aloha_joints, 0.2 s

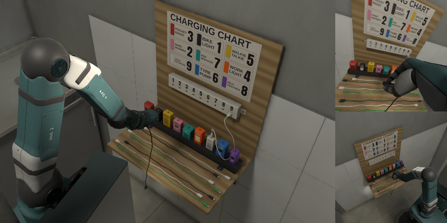R joints 102 13 141 -20 35, -1 -449 1106, 29 -29 -91, -63 -78 4, 0, tips 16 36 124, 16 56 125, 7 45 63. Torso joints 784. Base. Camera -459 323 1989, 32 -67 -67, -91 -42 0
[1.775, 0.231, 2.469, -0.351, 0.606, 0.00, 0.016, 0.036, 0.124, 0.016, 0.056, 0.125, 0.007, 0.045, 0.063, 0.784, 0.000, 0.000, 0.000]

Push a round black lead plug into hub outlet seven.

[1.772, 0.231, 2.469, -0.351, 0.607, 0.00, 0.017, 0.048, 0.120, 0.019, 0.045, 0.121, 0.007, 0.045, 0.062, 0.784, 0.004, 0.000, -0.011]
